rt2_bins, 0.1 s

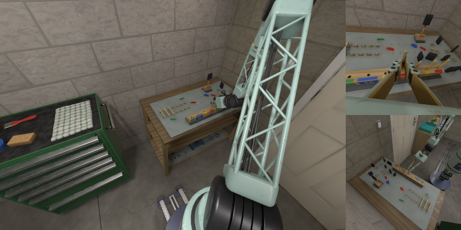R 662 -556 151, 73 -22 -65, -25 -97 5, 9. Base. Camera 52 171 860, 63 -34 -70, -48 -88 0

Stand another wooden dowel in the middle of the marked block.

0 128 128 126 129 123 127 255 128 128 128
